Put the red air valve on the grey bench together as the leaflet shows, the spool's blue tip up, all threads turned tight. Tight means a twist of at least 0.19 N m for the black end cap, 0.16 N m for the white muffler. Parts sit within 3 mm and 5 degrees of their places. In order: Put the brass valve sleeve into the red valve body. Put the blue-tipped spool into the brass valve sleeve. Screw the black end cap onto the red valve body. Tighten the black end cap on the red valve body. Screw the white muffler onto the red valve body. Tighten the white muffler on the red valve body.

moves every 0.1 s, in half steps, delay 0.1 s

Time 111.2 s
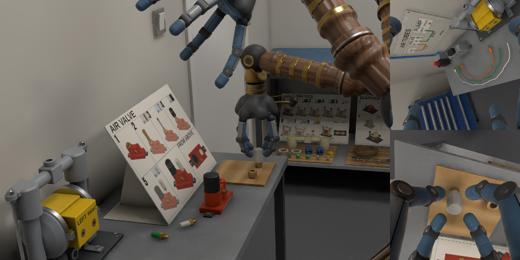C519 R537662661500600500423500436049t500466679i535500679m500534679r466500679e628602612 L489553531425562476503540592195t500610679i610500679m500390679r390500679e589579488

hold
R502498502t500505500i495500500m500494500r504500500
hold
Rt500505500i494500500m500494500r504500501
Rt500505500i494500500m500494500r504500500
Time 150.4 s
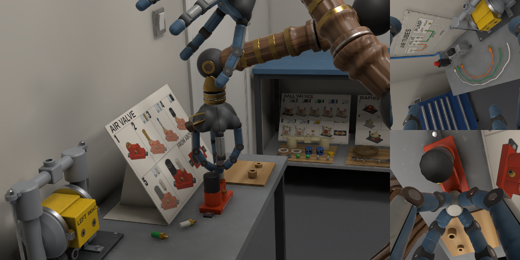C519 R505654615500600500499500600020t500479678i520499678m500519679r480500678e604554595 L489553531425561476503540592195t500610679i610500679m500390679r390500679e589579487

R502496498500574500500e492490501
R502496500500556502500
R502496500498548502500
R500496500498546500500
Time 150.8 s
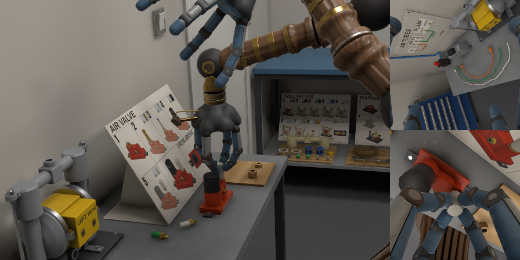C519 R505654614500600501555499584020t500479678i520499678m501519679r480501678e603552595 L489553531425562476503540592195t500610679i610500679m500390679r390500679e589579487

R500496500500546500500e486494504
R500496500500546500500i474503484m496473483r522497487
R500496500498548500500
R500496500498548500500i474506484m493473483r521494487
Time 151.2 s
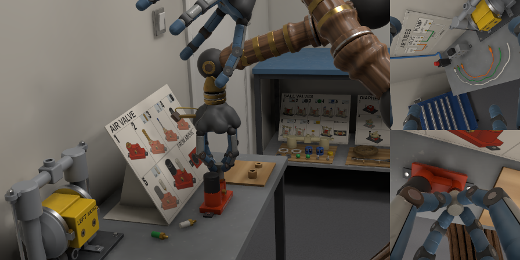C519 R505654614500600500580500560020t500479678i521497678m504519679r481504677e603550595 L489553531425561476503540592195t500610679i610500679m500390679r390500679e589579488

R500496500500548500500i474508484m491473483r521492487e494490501
R500496500500548500500i474510484r521490488
R500496502500548500500m490473483r521489487
R500496502500544502500t500516491i475512484m488473483r521487487
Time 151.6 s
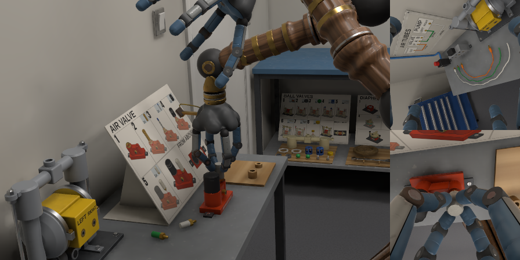C519 R505654614500600500596500527020t500479678i520495678m506519678r481506677e602549595 L489553531425562476503540592195t500610679i610500679m500390679r390500679e589579487

R502496500500528502500i476514485m487473483r521484487
Ri477516485m486474483r521482487
Ri477518485m484474483r522481486
Ri478519486r521479487
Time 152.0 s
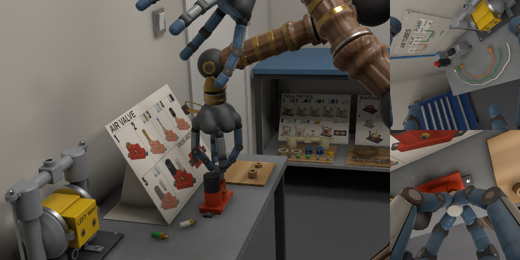C519 R505654614500600501600500507019t500479678i518493677m507518678r481508677e602549595 L489553531425562476503540592195t500610679i610500679m500390679r390500679e588579487

R502498502500500500500
Ri478520486m482474483
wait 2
R502496500500500500500t501514492i480511488m489475485r521488488
R502496498498496500500t500506497i492504496m496490495r508493496
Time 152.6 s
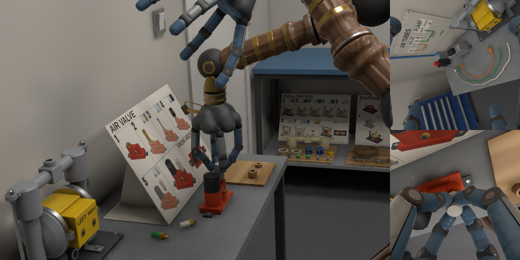C519 R505654615500600501600500508019t500479678i518494677m506518678r481508677e602549595 L489553531425562476503540592195t500610679i610500679m500390679r390500679e589579487

R502494498498494500500t500499500i500499500m500501500r500499500
R502492498500494500500t500499500i501500500r499500500
R500480500t500499500i501501500m499502500r498500500
R502464500t500498499i501501499m499501499r498500499
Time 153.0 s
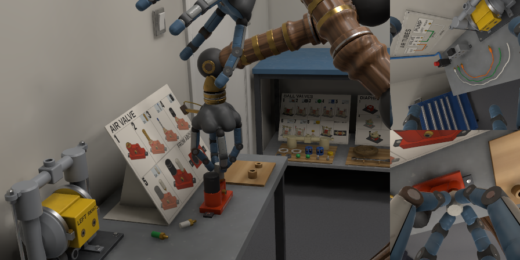C519 R505654614500600500599500513023t500477679i521493678m507520679r480508678e602549595 L489553531425562476503540592195t500610679i610500679m500390679r390500679e589579487

R504446504496500500500t500496500i504501499m499504499r495499500
R505436507490500503500t500492500i509503500m497510500r491496501e501448494
R510436515479500507500t500494501i509504501m495510501r492494501e492426497
R517442524467498510500i507504501m495507501e488424499
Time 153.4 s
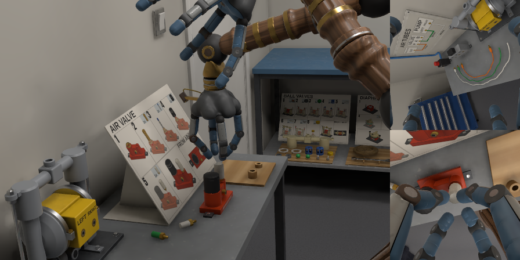C519 R505643614499600497599502513031t500473678i524495677m506524678r475507678e603541593 L489553531425561476503540592195t500610679i610500679m500390679r390500679e589579487

R524452535459500511500i503503501r497496501e481432506
R531460543453500512500t500499500i502502501m498501500e462442517
R534462550447500514500e443454527
R539466556445500514500
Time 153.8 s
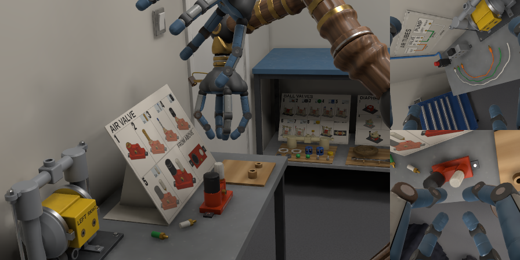C519 R510632620490594467598514511042t500470679i531499679m501531679r469501679e600525594 L489553531425561476503540592195t500610679i610500679m500390679r390500679e589579488

R541466558445500514500
R539466558449498514500e398484558
R532472547463498510500e414488554
R522480532476500505500
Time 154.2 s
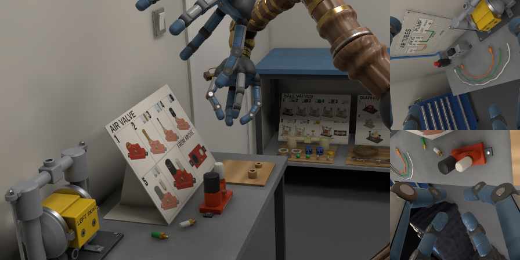C519 R518624631480572434596529502042t500469679i531500679m500531679r469500679e582520604 L489553531425561476503540592195t500610679i610500679m500390679r390500679e588579487

R514490516
R507496505496498498500
hold
hold
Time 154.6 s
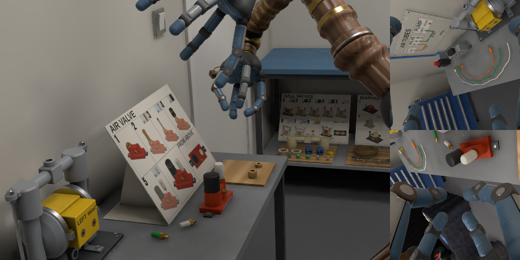C519 R520621635478565427595532499042t500469679i531500679m500531679r469500679e575519608 L490553531425561476503540592195t500610679i610500679m500390679r390500679e589579487

R502500504
hold
R502500504
R502500504
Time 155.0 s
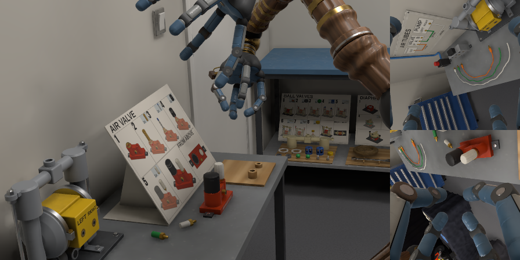C519 R520621635479564427595531500042t500469679i531500679m500531679r469500679e575520609 L489553531425562476503540592195t500610679i610500679m500390679r390500679e589579487

hold
hold
hold
hold
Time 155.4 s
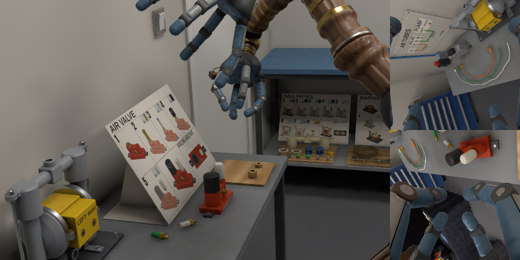C519 R520621635479564427595531500042t500469679i531500679m500531679r469500679e575520609 L489553531425562476503540592195t500610679i610500679m500390679r390500679e589579487

hold
hold
hold
hold
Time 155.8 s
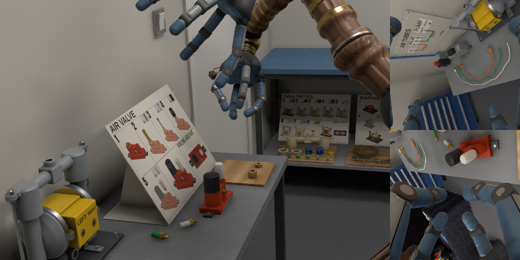C519 R520621635479564427595531500042t500469679i531500679m500531679r469500679e575520609 L489553531425562476503540592195t500610679i610500679m500390679r390500679e589579487

done
